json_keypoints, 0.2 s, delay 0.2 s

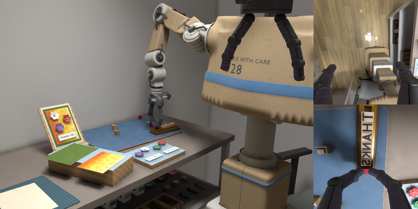R 13 -524 55, 0 0 -100, 9 100 0, 7, tips 0 -11 145, 0 12 146. L 440 213 437, 0 0 -100, 0 -100 0, 126, tips 0 75 146, 0 -74 147. Base. Camera 975 509 511, -66 -71 -25, -73 68 2
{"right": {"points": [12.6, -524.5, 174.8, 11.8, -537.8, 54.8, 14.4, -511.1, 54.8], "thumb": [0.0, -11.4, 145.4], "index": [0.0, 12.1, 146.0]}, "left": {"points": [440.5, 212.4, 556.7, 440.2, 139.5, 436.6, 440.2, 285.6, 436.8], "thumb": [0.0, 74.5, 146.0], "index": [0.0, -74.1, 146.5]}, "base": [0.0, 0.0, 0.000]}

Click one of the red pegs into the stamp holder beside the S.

{"right": {"points": [12.3, -524.1, 163.5, 12.0, -534.1, 43.5, 13.9, -514.2, 43.5], "thumb": [0.0, 10.4, 133.9], "index": [0.0, -20.3, 126.6]}, "left": {"points": [440.4, 212.5, 556.7, 440.2, 139.5, 436.7, 440.3, 285.6, 436.7]}, "base": [0.2, -0.1, 0.000]}
